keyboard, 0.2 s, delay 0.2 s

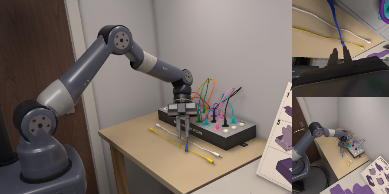R 87 503 1073, -10 83 -55, 98 -1 -19, 19. Base. Camera 554, -3 30 95, 99 11 0

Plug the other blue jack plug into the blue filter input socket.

> f1
